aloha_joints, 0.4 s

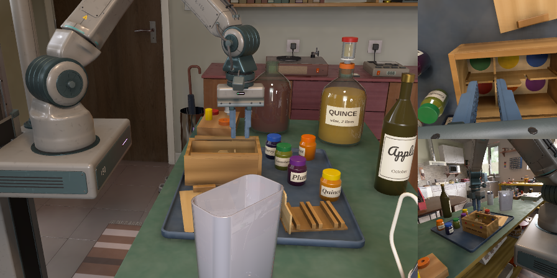R joints -51 39 -62 117 46 51 52, 498 23 136, 1 0 -100, -100 -2 -1, 22. Torso joints 515. Camera 478 -916 466, -6 94 -35, 100 6 -1
[-0.889, 0.679, -1.081, 2.051, 0.795, 0.889, 0.904, 0.20, 0.515]

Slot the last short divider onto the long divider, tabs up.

[-0.606, 0.755, -1.017, 1.896, 0.797, 0.957, 0.701, 0.20, 0.515]
